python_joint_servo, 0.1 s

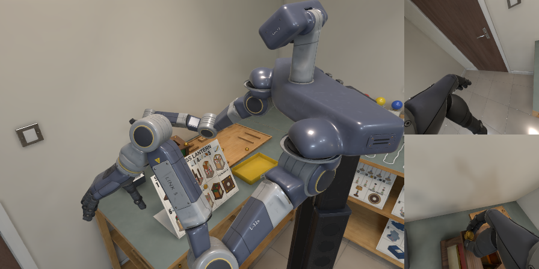R joints 38 57 -29 36 -12 -81 80, 548 -588 210, 0 0 -100, -15 -99 0, 18, tips 14 31 124, 24 64 125, 6 64 125, -10 42 57, -22 41 51. L joints 28 69 -32 98 36 -115 25, 536 210 504, 0 0 -100, -100 0 0, 96, tips 15 12 123, 21 -106 124, 4 -106 125, -13 -107 122, -28 -104 102. Torso joints 721. Base. Camera 338 689 963, -3 -87 -49, -100 6 -4
right.servo_j([0.669, 0.998, -0.505, 0.621, -0.214, -1.414, 1.390])
right.gripper.move(0.018)
right.move_thumb(0.014, 0.031, 0.124)
right.move_index(0.024, 0.064, 0.125)
right.move_middle(0.006, 0.064, 0.125)
right.move_ring(-0.010, 0.042, 0.057)
right.move_little(-0.022, 0.041, 0.051)
left.servo_j([0.490, 1.202, -0.559, 1.714, 0.630, -2.011, 0.437])
left.gripper.move(0.096)
left.move_thumb(0.015, 0.012, 0.123)
left.move_index(0.021, -0.106, 0.124)
left.move_middle(0.004, -0.106, 0.125)
left.move_ring(-0.013, -0.107, 0.122)
left.move_little(-0.028, -0.104, 0.102)
torso.move(0.721)
base.move(0.000, 0.000, 0.000)

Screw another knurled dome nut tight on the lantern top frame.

right.servo_j([0.646, 1.027, -0.494, 0.566, -0.222, -1.437, 1.454])
right.gripper.move(0.003)
right.move_thumb(0.017, 0.041, 0.122)
right.move_index(0.023, 0.059, 0.124)
right.move_middle(0.006, 0.060, 0.124)
right.move_ring(-0.010, 0.043, 0.056)
right.move_little(-0.021, 0.042, 0.050)
left.servo_j([0.490, 1.202, -0.558, 1.716, 0.631, -2.013, 0.438])
